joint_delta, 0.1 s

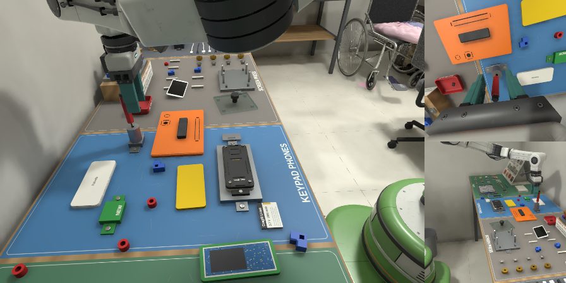R joints -37 69 88 80 -69 -89 -44, 845 -64 923, -2 1 -100, -1 100 1, 46. Torso joints 502. Base. Camera 660 476 1208, 1 -79 -61, -100 1 -4

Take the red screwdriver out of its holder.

R539496500426502502536487 B500500500
